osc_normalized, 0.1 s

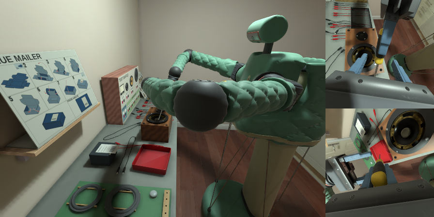R 609 4 1093, 23 63 -74, -25 -70 -67, 29. L 623 42 1087, -25 -67 -70, -94 35 0, 70. Base. Camera 496 952 1443, 13 -91 -40, -99 -14 1

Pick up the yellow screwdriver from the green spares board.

[0.002, -0.009, 0.008, 0.039, 0.164, -0.180, 0.65, 0.018, 0.123, 0.004, -0.026, 0.013, 0.028, -1.00, 0.000, 0.000, 0.000]
